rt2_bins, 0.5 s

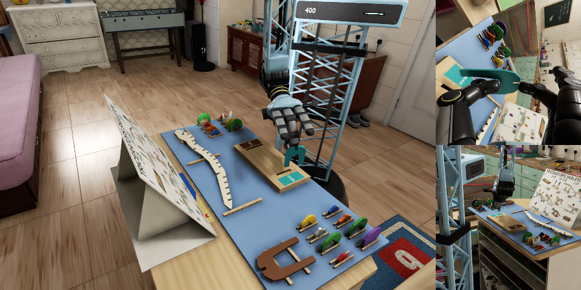R 639 44 934, 76 49 -43, 49 2 87, 33, tips 0 -28 158, 30 95 176, 0 29 160, -30 96 175. Base. Camera 1263 129 1348, -74 -38 -56, -46 89 -1

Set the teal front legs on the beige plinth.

0 120 129 127 115 105 195 223 128 128 128 128 128 128 128 128 128 128 128 128 128 128 128
